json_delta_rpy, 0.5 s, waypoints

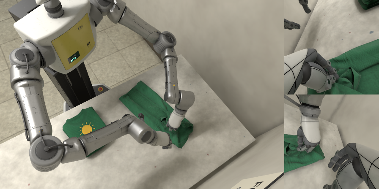R 687 -95 164, -7 -5 -100, 82 57 -8, 42, tips 14 22 134, 25 80 135, 7 80 135, -11 80 132. L 681 73 52, -5 22 -97, -20 95 23, 0, tips 20 -57 129, 27 -59 136, 6 -58 135, -12 -53 131. Base. Camera 748 -370 1165, -25 39 -89, 81 58 3

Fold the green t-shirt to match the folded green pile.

{"right": {"position": {"x": 0.0, "y": -0.2, "z": 0.0}, "thumb": {"thumb_x": 0.1, "thumb_y": -0.2, "thumb_z": 0.0}, "index": {"index_x": 0.0, "index_y": 0.1, "index_z": 0.0}, "middle": {"middle_x": 0.0, "middle_y": 0.1, "middle_z": 0.0}, "ring": {"ring_x": 0.0, "ring_y": 0.1, "ring_z": 0.0}}, "left": {"position": {"x": -1.2, "y": -13.3, "z": -13.0}, "rotation": {"roll": 1.9, "pitch": 0.3, "yaw": 0.1}, "thumb": {"thumb_x": 0.0, "thumb_y": -12.0, "thumb_z": -7.0}, "index": {"index_x": -5.0, "index_y": 16.0, "index_z": -7.0}, "middle": {"middle_x": 0.0, "middle_y": 7.0, "middle_z": -3.0}, "ring": {"ring_x": 0.0, "ring_y": -3.0, "ring_z": 0.0}}, "base": {"forward": 0.1, "left": 0.2, "turn_left": 0.0}}
